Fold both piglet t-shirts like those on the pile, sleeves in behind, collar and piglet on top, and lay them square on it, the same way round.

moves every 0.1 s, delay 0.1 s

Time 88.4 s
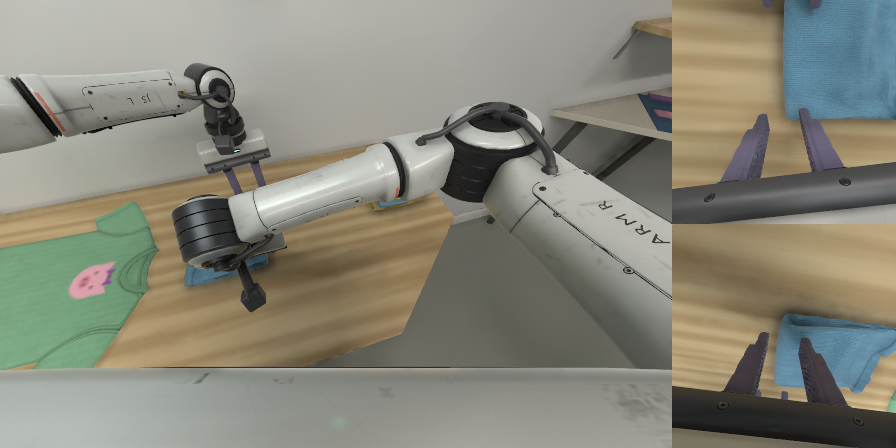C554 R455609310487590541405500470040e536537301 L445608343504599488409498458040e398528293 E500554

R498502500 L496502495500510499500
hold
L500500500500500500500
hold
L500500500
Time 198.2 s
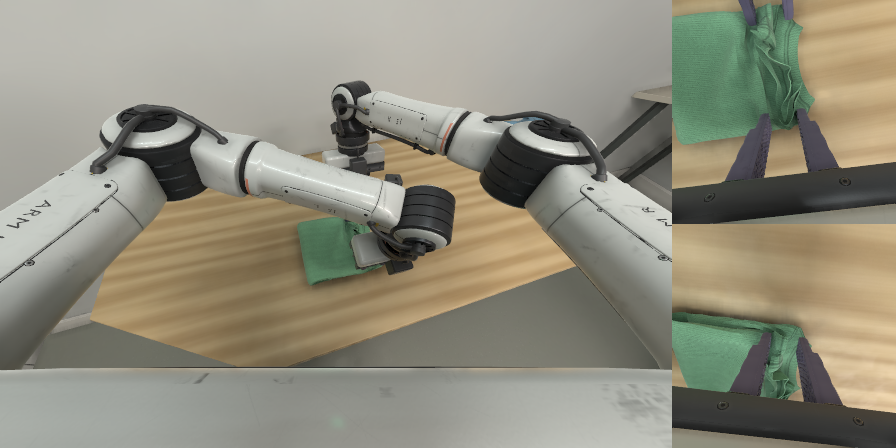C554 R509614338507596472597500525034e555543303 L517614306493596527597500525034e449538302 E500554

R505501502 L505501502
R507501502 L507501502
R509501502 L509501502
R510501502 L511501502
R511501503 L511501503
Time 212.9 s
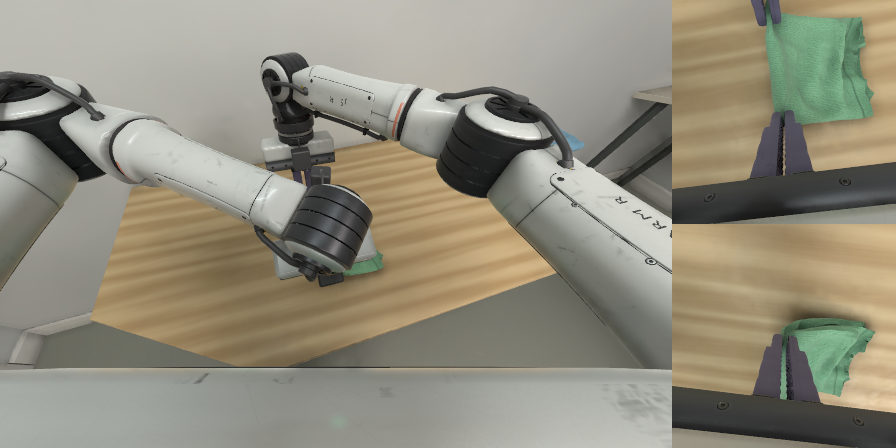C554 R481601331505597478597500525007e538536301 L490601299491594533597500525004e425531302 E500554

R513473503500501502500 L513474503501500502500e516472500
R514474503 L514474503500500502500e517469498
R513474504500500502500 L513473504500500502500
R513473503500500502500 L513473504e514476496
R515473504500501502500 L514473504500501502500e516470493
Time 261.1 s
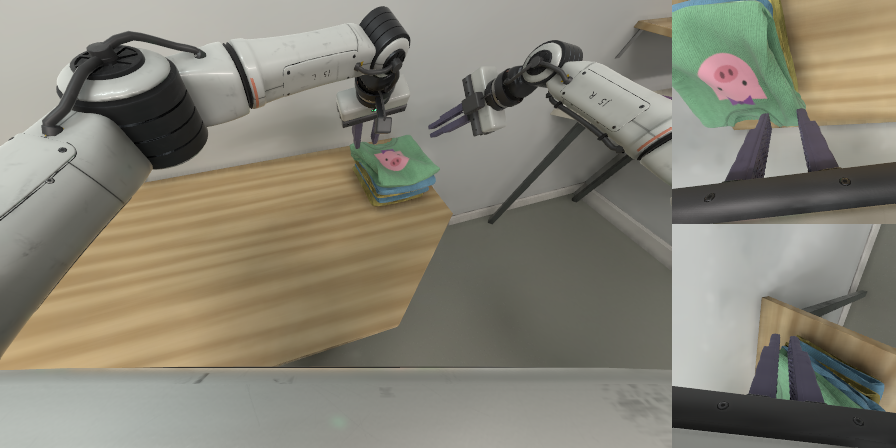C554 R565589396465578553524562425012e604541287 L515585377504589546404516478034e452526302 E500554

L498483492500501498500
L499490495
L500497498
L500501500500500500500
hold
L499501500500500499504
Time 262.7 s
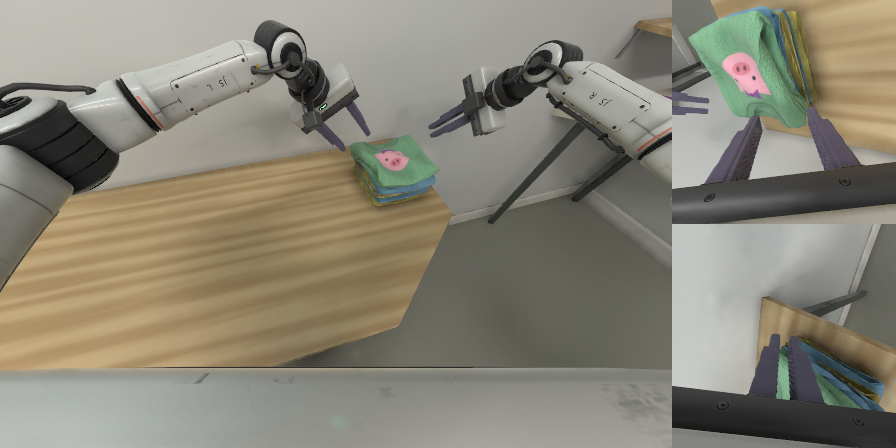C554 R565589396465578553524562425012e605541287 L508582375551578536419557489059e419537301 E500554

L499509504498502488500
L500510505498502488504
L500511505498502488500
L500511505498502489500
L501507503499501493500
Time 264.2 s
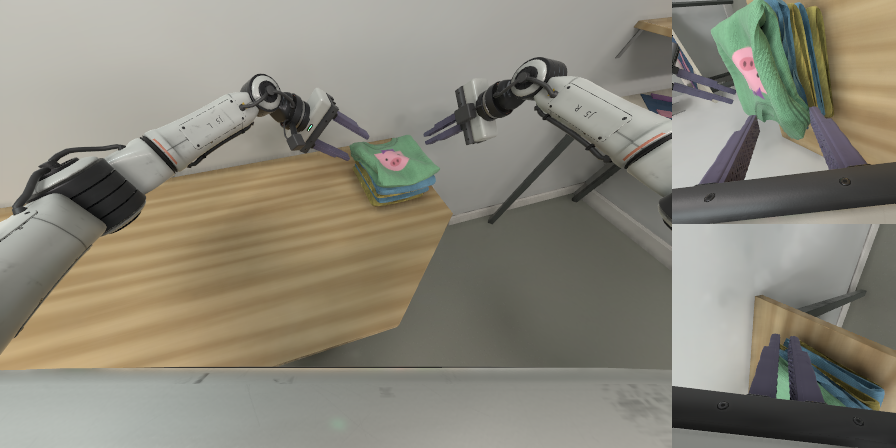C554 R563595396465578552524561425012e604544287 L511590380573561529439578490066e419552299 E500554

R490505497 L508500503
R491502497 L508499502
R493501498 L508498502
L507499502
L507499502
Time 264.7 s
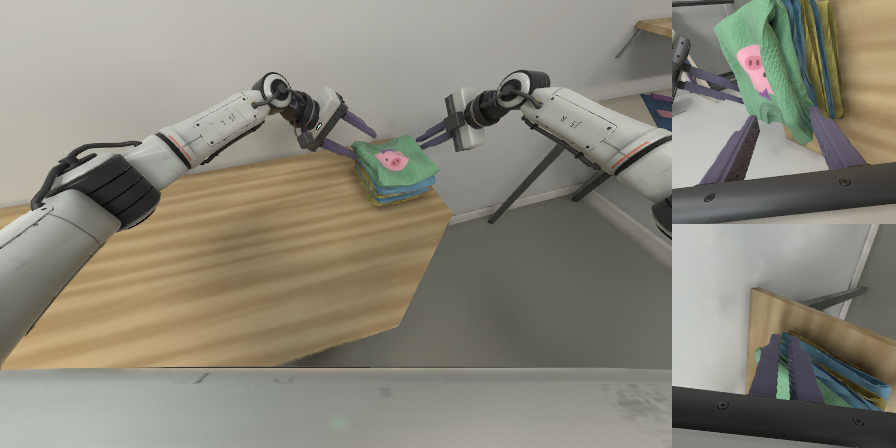C554 R558598394466578553524562425012e604545287 L516590381573561529439578490066e424551300 E500554

L507498502
L506498502
R499500500 L507498502
L508498503
R500500500 L508498503
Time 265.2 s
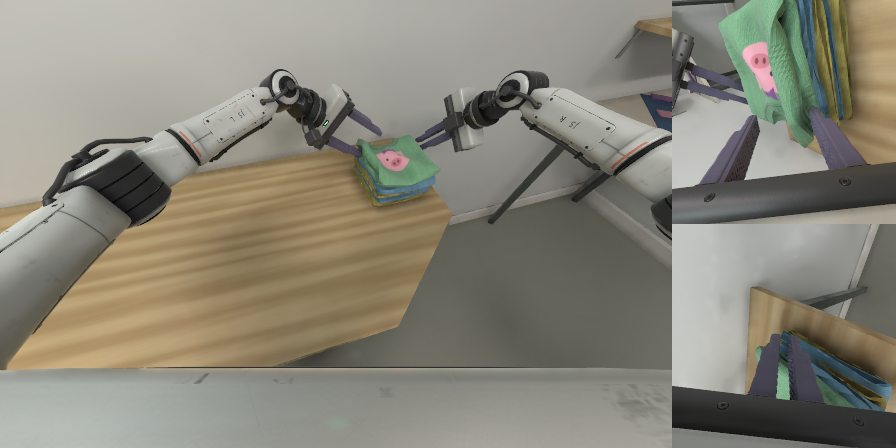C554 R558598394466578553524561425012e603545287 L520589383573561529439578490066e428550301 E500554

L507499502
L507499502
L507499502
L508499501
L507499502
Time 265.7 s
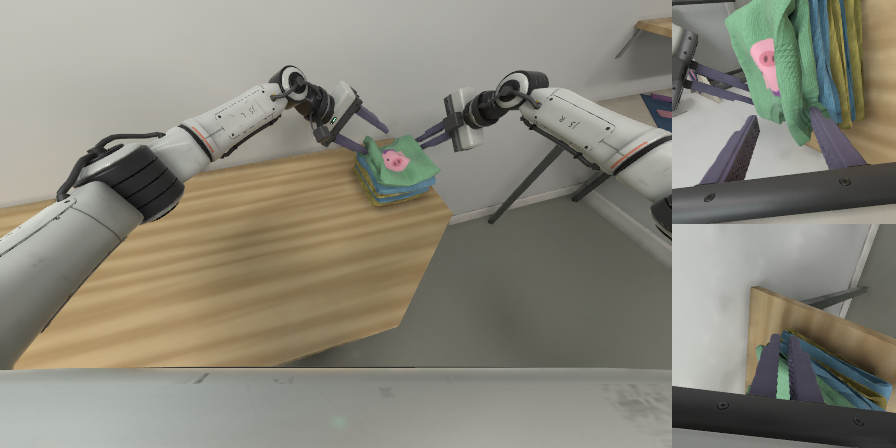C554 R558598394466578553524561425012e603545287 L524588384573561529439578490066e433549301 E500554

hold
hold
hold
L500500500
hold
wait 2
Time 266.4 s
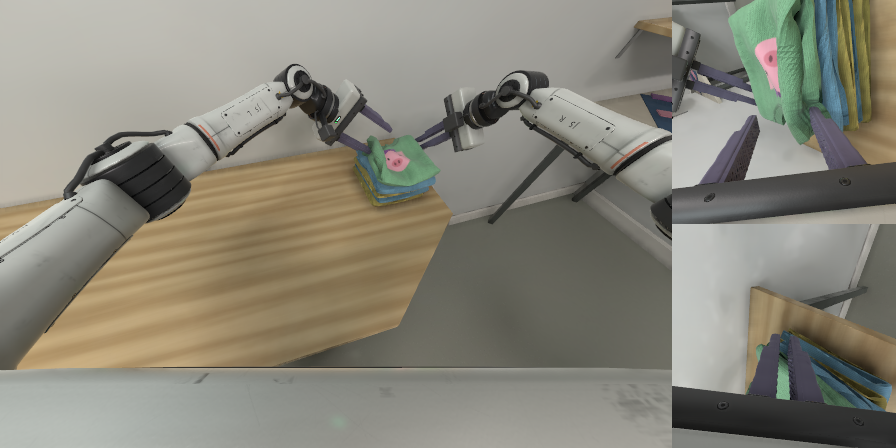C554 R558598394466578553524561425012e603545287 L526588384573561530439578490066e435549302 E500554

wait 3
L498498500
L497497500
L496496499
L495497498
L494498498
L493499498
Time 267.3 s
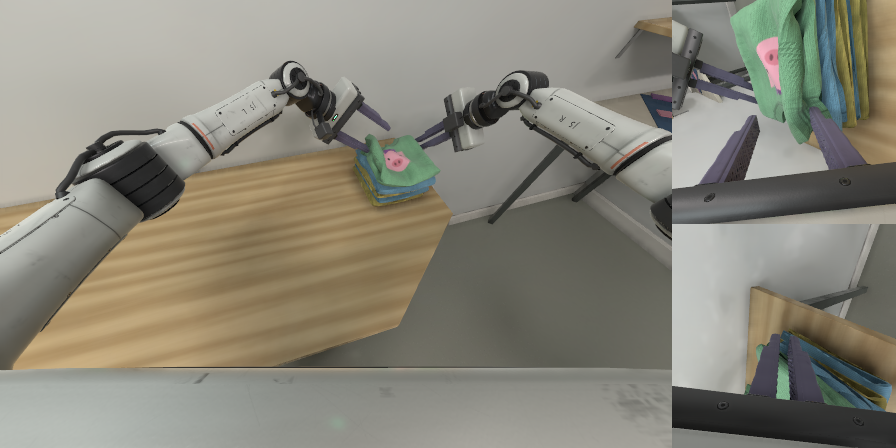C554 R558598394465578553524561425012e603545287 L524587384573561530439578490066e432548302 E500554

R503500501 L493500498
R507499502 L492500497
R509499503 L490500497
R509498503 L489500497
R508495502 L489499497
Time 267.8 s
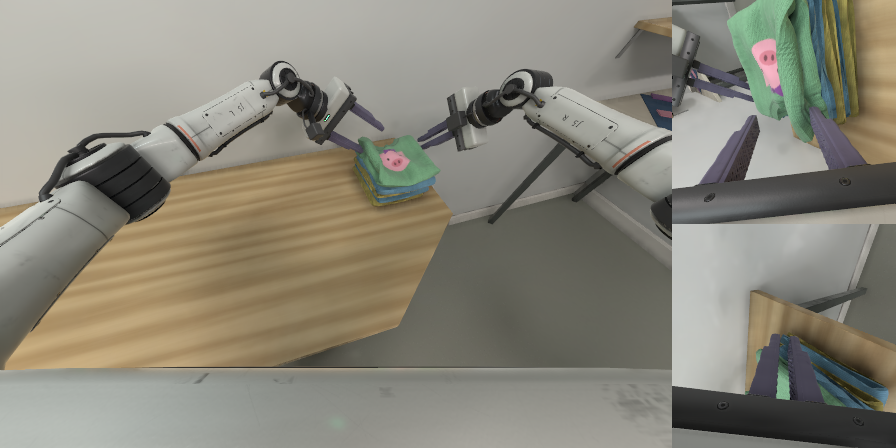C554 R560598395465578553524561425012e603545287 L519586383573561530439578490066e427549301 E500554

R506492501 L490499496
R505488500 L488500495
R505485499 L487500495
R504481499 L486499495
R503480498 L486499495
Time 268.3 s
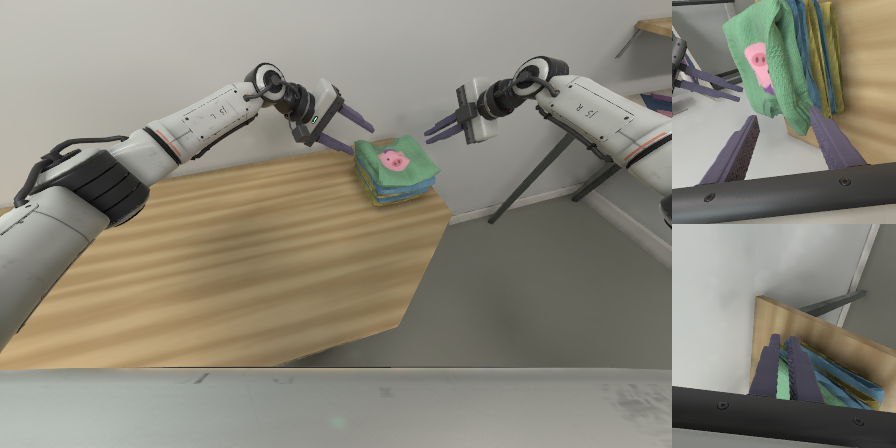C554 R564593395465578553524562425012e604543287 L513586380573561530439578490066e420550299 E500554

R501487499 L491500496
hold
hold
hold
R500489496499500500514 L495493498500500503504
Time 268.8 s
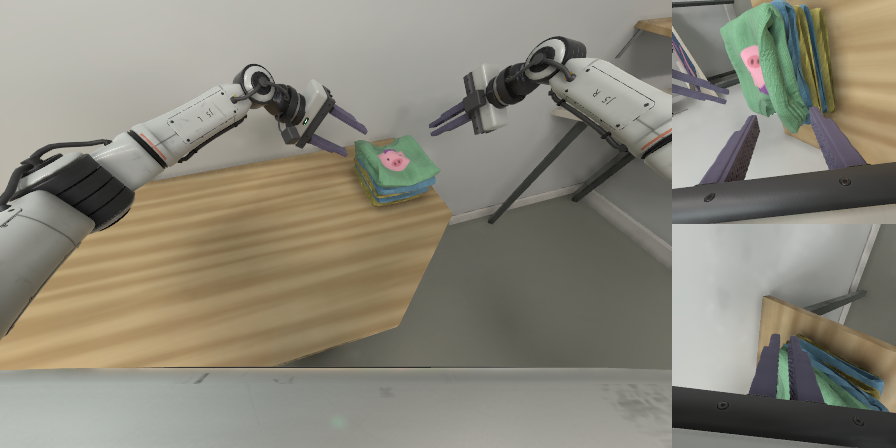C554 R565587395466578553524561425012e605541287 L509586379573561530439578490066e415550298 E500554

R500478492498500500528 L491486495500499507509
R501473489498500500500 L491482493500499509500
R500475488497499500540 L493483492500499509517
R500476486496499500533 L495483492500499509500
R498475483495499500526 L498482491500499510508
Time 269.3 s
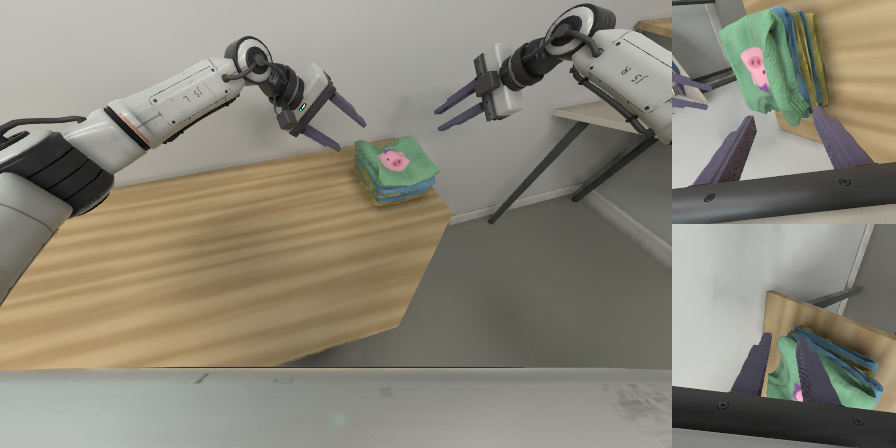C554 R565577391465579550524559423044e607536286 L505579376565569531430571489084e413543299 E500554

R498475480495500499500 L501481490500498511500
R497476478494500499515 L501481489500498511508
R496477476494500499500 L501480486500498511500
R495476473494499499515 L502480485500498511508
R495476470494499499500 L503479484501498511500
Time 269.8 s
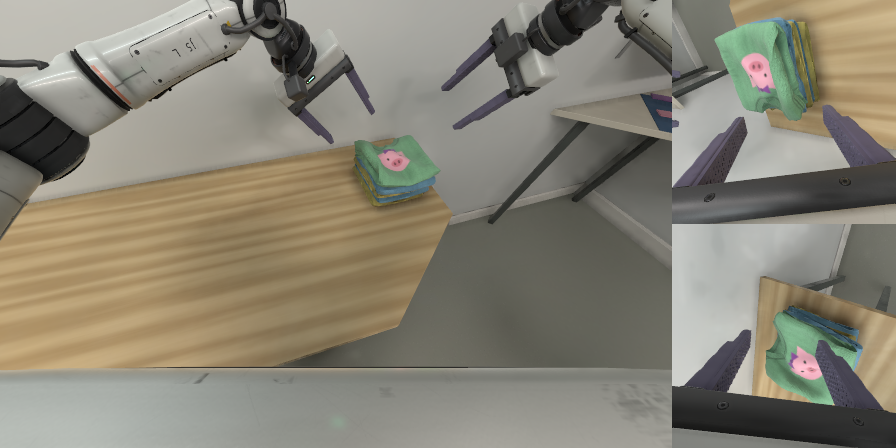C554 R563564380466584542525551418085e609529283 L505569370549581533418555486100e416529300 E500554

R494477468495500499515e507485492 L504479483501498511508
R493478466495500498500 L504478481500498511500
R493479466494499499500 L505479481500498510500
R495487479 L503487489500499506500
L501497497
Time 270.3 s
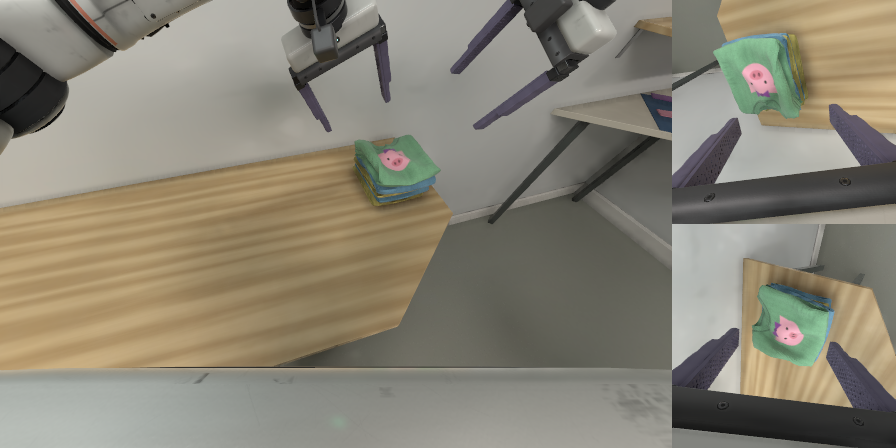C554 R560550362468589533527542413115e613522279 L507556360530588536409538483116e424516301 E500554

hold
R500500500 L500501500500500500500
hold
R500500500
hold
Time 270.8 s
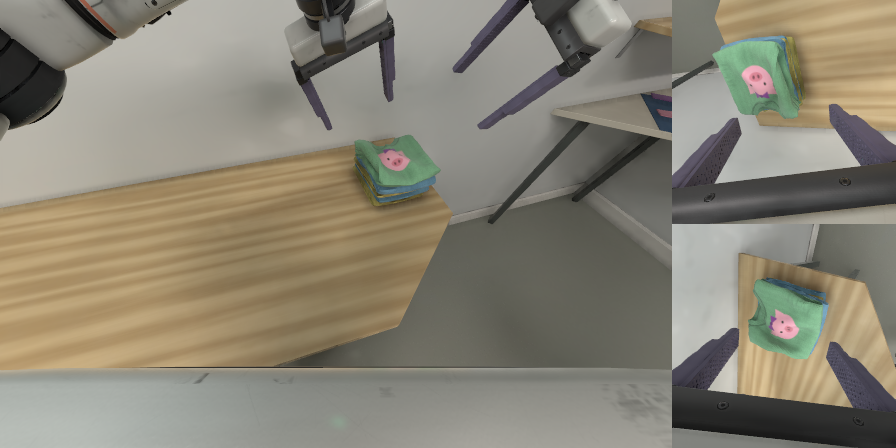C554 R560549360468589532527541413115e613521279 L508556359528589536408536483116e425514300 E500554

hold
hold
hold
hold
hold
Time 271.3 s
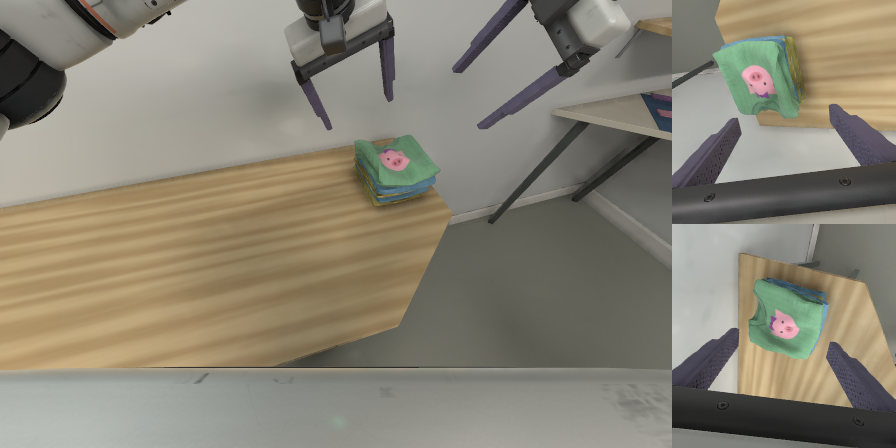C554 R560550360468589532527541413115e613521279 L508556360528589536408536483116e425514300 E500554

hold
hold
hold
hold
hold
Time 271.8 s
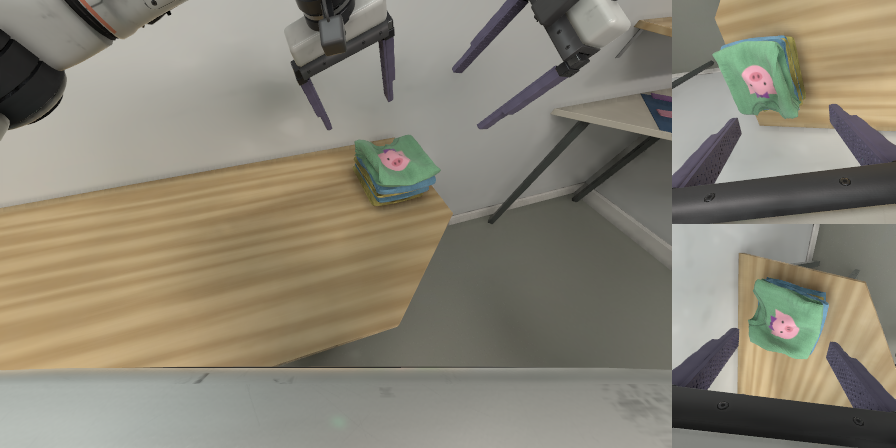C554 R560550360468589532527541413115e613521279 L508556360528589536408536483116e425514300 E500554

done
